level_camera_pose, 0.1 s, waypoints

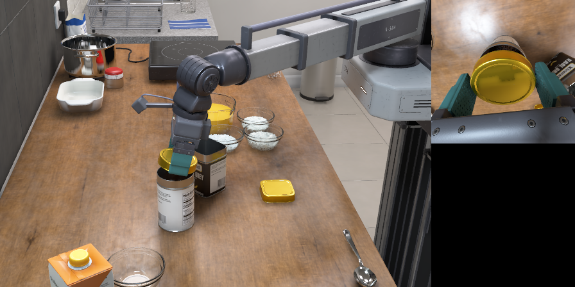R -67 579 1100, -22 98 -2, -8 0 100, 83. Camera 738, 1 44 90, 100 -2 0
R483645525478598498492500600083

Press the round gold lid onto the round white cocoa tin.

R483649525478598498492500600073
